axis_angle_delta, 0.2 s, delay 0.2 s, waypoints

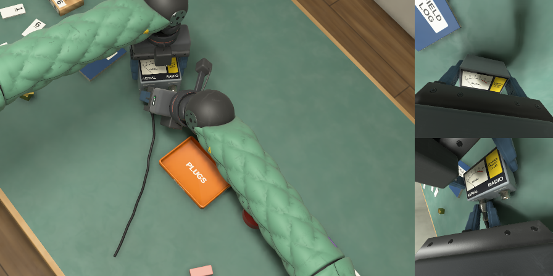R 923 -208 31, 40 58 -70, 32 -81 -49, 17. L 990 -206 28, -8 -3 -100, 37 -93 0, 85. Camera 286 -305 1184, 45 -3 -89, 21 -97 13

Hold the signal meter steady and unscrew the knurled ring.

right position: -0.1 0.1 -0.2; rotation: -0.94 -0.35 0.01 38.8; gripper: 0.0
left position: 0.0 -0.1 -0.1; rotation: 0.23 -0.59 0.77 1.3; gripper: 7.5
